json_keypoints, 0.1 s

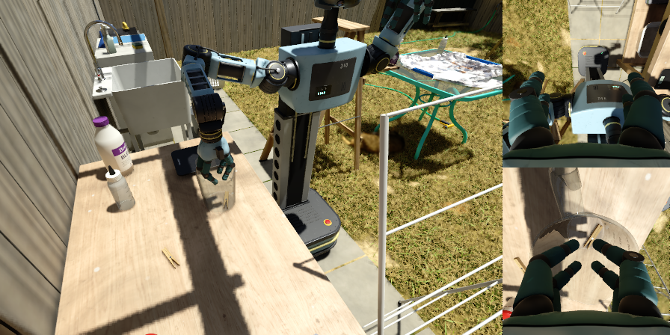R 325 -543 997, 0 0 -100, -17 98 0, 18, tips 19 -17 131, 19 17 131, -19 16 131, -19 -16 131. L 279 100 1346, 0 0 -100, 0 -100 0, 112, tips 19 66 131, 19 -66 131, -19 -66 131, -19 66 131. Camera 935 -671 1513, -73 29 -62, 38 92 -3
{"right": {"points": [325.2, -543.4, 1117.0, 328.4, -561.7, 997.0, 321.8, -524.7, 997.1], "thumb": [18.6, -17.1, 130.9], "index": [18.6, 16.8, 131.4], "middle": [-18.6, 15.5, 130.9], "ring": [-18.6, -15.7, 131.0]}, "left": {"points": [279.3, 100.0, 1466.1, 279.2, 34.2, 1346.1, 279.1, 165.9, 1346.1], "thumb": [18.6, 66.1, 131.0], "index": [18.6, -66.1, 131.0], "middle": [-18.6, -66.1, 131.0], "ring": [-18.6, 66.1, 131.0]}}

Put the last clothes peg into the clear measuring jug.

{"right": {"points": [325.4, -543.9, 1130.1, 328.6, -562.2, 1010.1, 322.0, -525.2, 1010.1], "thumb": [18.6, -17.7, 131.0], "index": [18.6, 16.9, 131.4], "middle": [-18.6, 15.8, 130.9], "ring": [-18.6, -16.0, 131.0]}, "left": {"points": [279.1, 100.2, 1466.2, 279.0, 34.3, 1346.2, 278.9, 166.0, 1346.1]}}
